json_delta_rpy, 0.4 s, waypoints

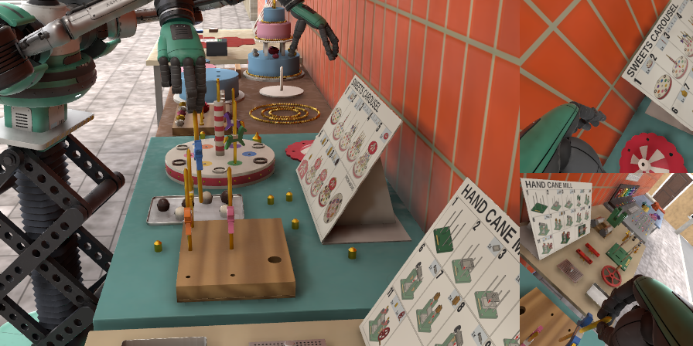R 542 -416 302, 1 0 -100, 42 -91 0, 1, tips 15 42 122, 21 59 125, 6 57 125, -10 40 66, -22 39 60. L 656 297 260, 0 0 -100, -98 20 1, 96, tips 15 12 123, 21 -106 124, 4 -106 125, -13 -107 122, -28 -104 102. Base. Camera 858 -1389 573, -19 91 -37, 98 20 -1

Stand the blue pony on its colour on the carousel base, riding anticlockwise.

{"right": {"position": {"x": 14.6, "y": 151.8, "z": -3.0}, "rotation": {"roll": 0.0, "pitch": 0.4, "yaw": 18.9}, "grip": 0.00, "thumb": {"thumb_x": -0.2, "thumb_y": 2.7, "thumb_z": -1.0}, "index": {"index_x": -0.3, "index_y": -2.7, "index_z": -0.9}, "middle": {"middle_x": 0.0, "middle_y": -1.3, "middle_z": -0.6}, "ring": {"ring_x": -0.4, "ring_y": 0.0, "ring_z": 0.5}, "little": {"little_x": 0.3, "little_y": 0.1, "little_z": -0.8}}, "left": {"position": {"x": 0.3, "y": 0.1, "z": -0.2}}}
